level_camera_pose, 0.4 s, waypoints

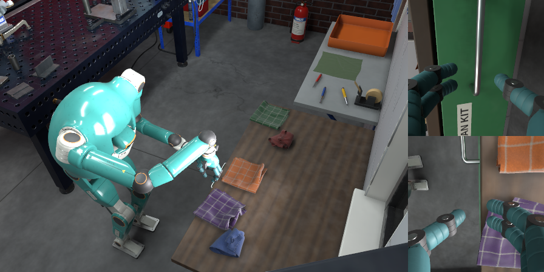R -28 1221 990, 1 100 0, 91 -1 -42, 26, tips 0 -22 146, 12 21 147, -12 21 147. L -19 1377 1192, 82 29 -49, -26 96 14, 45, tips 0 32 146, 12 -31 147, -12 -31 147. Base. Camera 2078, -3 70 71, 100 4 0
R493805498501600500591499458026t500500500i500500500m500500500 L495844548582529451474596514045t500500500i500500500m500500500 B500500500

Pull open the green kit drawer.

R493805498501600501591499459025t500501500m500499500 L497845547584527452476596513042t500497499i500503499m500503499
